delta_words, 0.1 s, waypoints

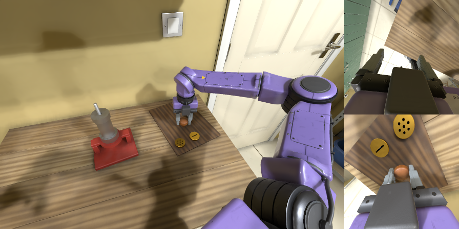R 51 497 471, 0 100 0, -100 0 -5, 40. L -542 325 15, 0 100 0, 82 0 57, 94. Base. Head -35 44. Camera 541, 0 70 72, 100 0 0

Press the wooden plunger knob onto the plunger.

R left 29 up 56 near 12 tipaway 0 close 10 L right 0 B500500500 E505500
